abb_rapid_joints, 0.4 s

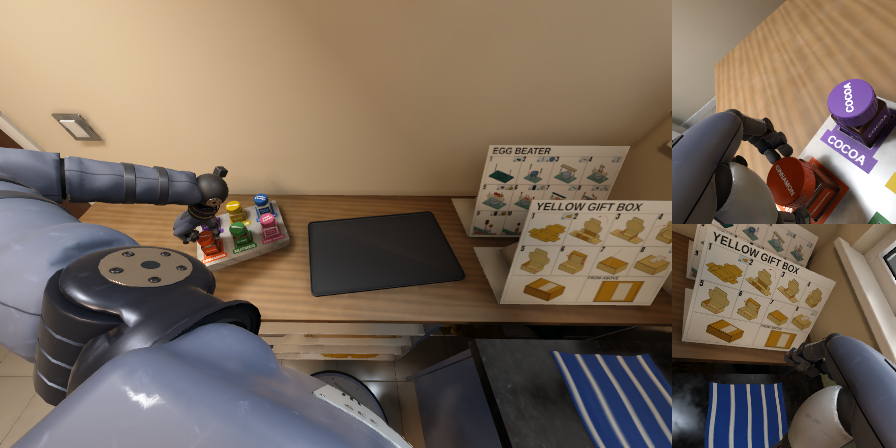R joints 58 105 -32 132 -86 73 -146, 379 -381 370, 0 0 -100, 100 0 0, 96, tips 15 -12 123, 21 106 124, 4 106 125, -13 107 122, -28 104 102. L joints 47 104 -82 119 60 -87 150, 229 583 101, 0 0 -100, 56 -83 0, 51, tips 15 -14 124, 23 -80 125, 6 -80 125, -10 -40 66, -22 -39 59. Torso joints 838. Base. Head 34 50. Camera 114 43 635, 53 35 -77, 55 -83 0
T_ROB_R: MoveAbsJ [57.9,105.1,-32.3,131.6,-86.3,72.8,-145.8], vmax, fine, tool0;
T_ROB_R: g_MoveTo 96.0;
T_ROB_R: Set_thumb [14.9,-12.0,123.1];
T_ROB_R: Set_index [21.1,105.6,124.2];
T_ROB_R: Set_middle [4.0,106.3,125.3];
T_ROB_R: Set_ring [-12.5,106.7,121.6];
T_ROB_R: Set_little [-28.2,104.4,102.2];
T_ROB_L: MoveAbsJ [47.1,104.1,-81.9,119.3,59.9,-87.2,150.2], vmax, fine, tool0;
T_ROB_L: g_MoveTo 51.1;
T_ROB_L: Set_thumb [14.7,-14.0,124.0];
T_ROB_L: Set_index [23.3,-79.9,125.3];
T_ROB_L: Set_middle [6.4,-80.2,125.3];
T_ROB_L: Set_ring [-9.9,-40.0,66.0];
T_ROB_L: Set_little [-21.7,-38.9,59.4];
Set_torso [838.0];
Set_base [0.0,0.0,0.0];
Set_head [33.5,50.4];

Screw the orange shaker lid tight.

T_ROB_R: MoveAbsJ [57.9,105.2,-32.3,131.6,-86.2,72.7,-145.8], vmax, fine, tool0;
T_ROB_L: MoveAbsJ [47.1,104.1,-81.9,119.3,59.7,-87.1,150.0], vmax, fine, tool0;
T_ROB_L: g_MoveTo 40.9;
T_ROB_L: Set_thumb [14.7,-19.0,124.0];
T_ROB_L: Set_index [23.3,-74.9,125.3];
T_ROB_L: Set_middle [6.4,-75.2,125.3];
T_ROB_L: Set_ring [-9.9,-39.9,66.0];
T_ROB_L: Set_little [-20.8,-39.5,59.9];
